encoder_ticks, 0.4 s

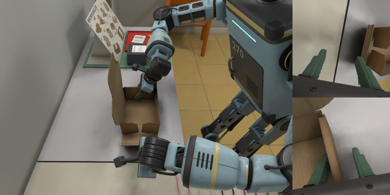R joints 94 24 -100 101 -138 86 -85, 525 -117 23, 47 -21 -86, -22 -97 12, 44. L joints 91 52 -77 81 103 -68 11, 561 283 86, 9 -48 -87, -20 -87 46, 58. Torso joints 455. Base. Camera 623 680 733, -13 -73 -67, -98 17 1
3122,2324,911,3195,475,3023,1085,44,3079,2645,1167,2967,3224,1275,2177,58,455,0,0,2048

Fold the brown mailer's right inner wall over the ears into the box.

3120,2315,896,3183,448,3031,1097,43,3069,2637,1166,2969,3215,1288,2182,61,454,0,0,2048
